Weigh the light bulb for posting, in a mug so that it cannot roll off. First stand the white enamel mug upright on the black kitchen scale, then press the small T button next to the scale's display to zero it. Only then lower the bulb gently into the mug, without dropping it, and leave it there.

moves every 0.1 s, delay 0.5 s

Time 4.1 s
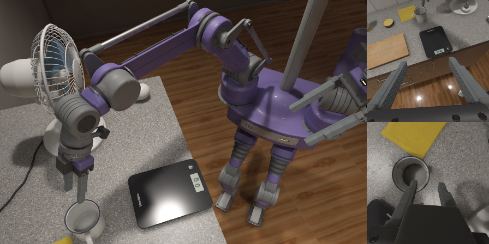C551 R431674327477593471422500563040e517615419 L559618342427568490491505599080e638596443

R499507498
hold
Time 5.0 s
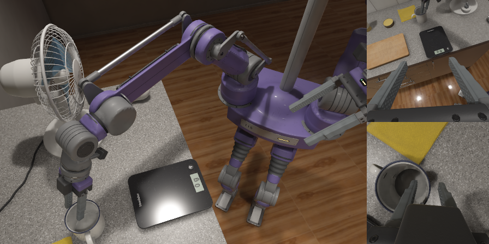C551 R427688323477593472422500563040e513620416 L559618342427568490491505599080e638596443

hold
hold
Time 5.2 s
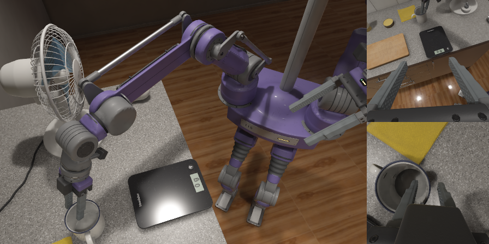C551 R427688323477593472422500563023e513620416 L559618342427568490491505599080e638596443

R500497501
R501491502
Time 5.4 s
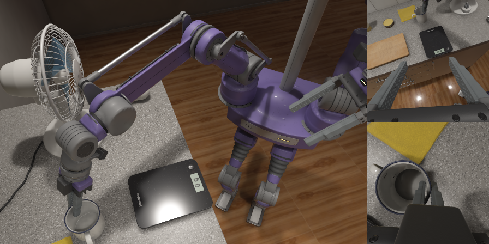C551 R427688323477593471422500563008e513620416 L559618342427568490491505599080e638596443

R505483503
R511476504
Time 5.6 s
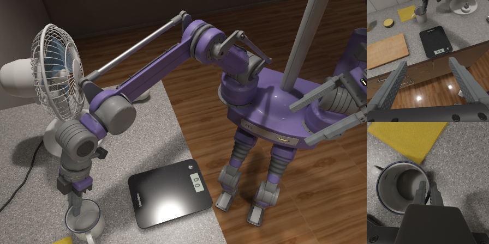C551 R428688323477593471422501563008e513620416 L559618342427568490491505599080e638596443

R521476509500498500500
R529481513500497500500
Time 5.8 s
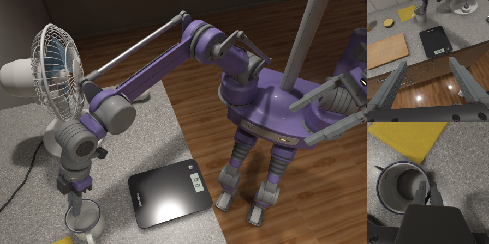C551 R428688323478593471422501563007e513619416 L559618342427568490491505599080e638596443

R538488517500496499500
R544495520500494499500
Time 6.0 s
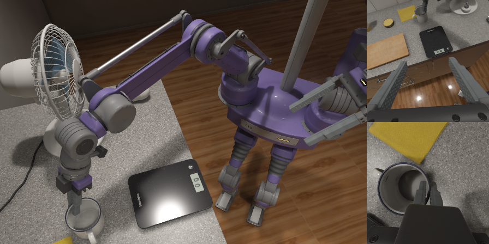C551 R428685323477593472422500563007e514618416 L559618342427568490491505599080e638596443

R547499521500494499500
R548500521500494500500
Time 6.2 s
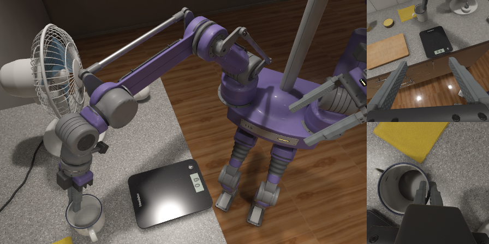C551 R431680324477593472422500563007e517614419 L559618342427568490491505599080e638596443

R546501520500495500500
R544503519500496499500
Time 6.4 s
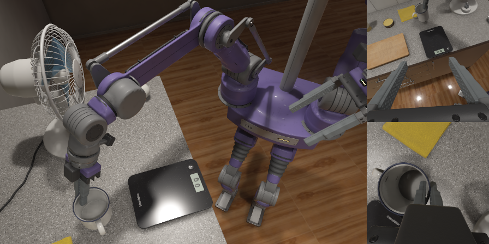C551 R438676328477593471420499561007e523608424 L559618342427568490491505599080e638596443

R537506517501497499500
R530508513501498499500
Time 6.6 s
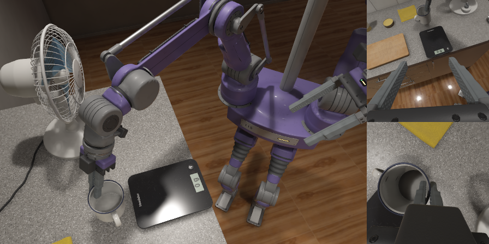C551 R448676332479593470418500557007e530603431 L559618342427568490491505599080e638596443

R520507509500499499500
R512505505
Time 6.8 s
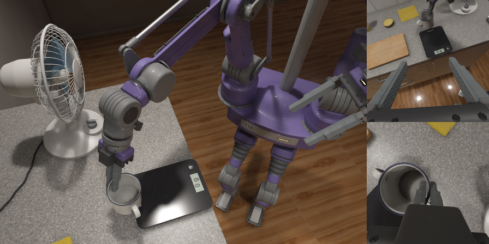C551 R458676337480593469415499553007e537599437 L559618342427568490491505599080e638596443

R505503502
hold
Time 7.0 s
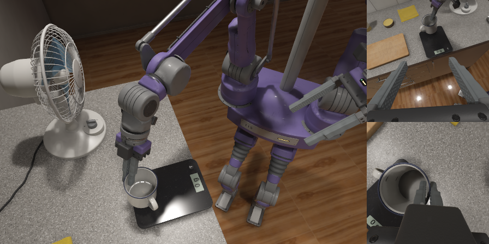C551 R468677341481593468414500551007e542596443 L559618342427568490491505599080e638596443

R500500500
hold
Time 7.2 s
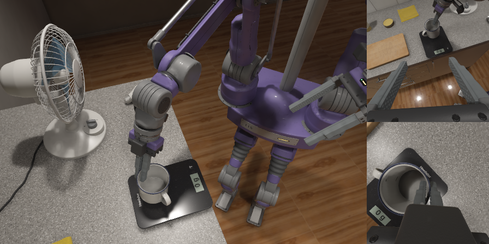C551 R473679344482593469413500550007e544595445 L559618342427568490491505599080e638596443

hold
R501502500499500498500
